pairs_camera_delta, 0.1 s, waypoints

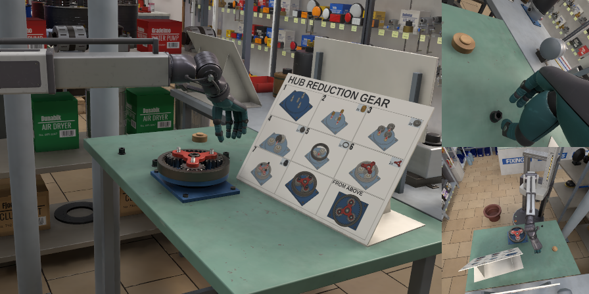R 15 -33 1494, 1 97 26, 55 -22 81, 30, tips 15 24 121, 21 68 123, 4 70 123, -12 72 120, -28 74 107. Base. Camera 480, 5 -95 -30

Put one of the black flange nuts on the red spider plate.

position x=+0 y=+21 z=+7 rotation rx=+2.0 ry=-0.6 rz=+2.2 grip=-10 thumb thumb_x=+0 thumb_y=+6 thumb_z=-1 index index_x=+0 index_y=-2 index_z=-1 middle middle_x=+0 middle_y=-2 middle_z=-1 ring ring_x=+0 ring_y=+0 ring_z=+0 little little_x=+0 little_y=+0 little_z=+0 | base forward=+0 left=+0 turn_left=+0.0
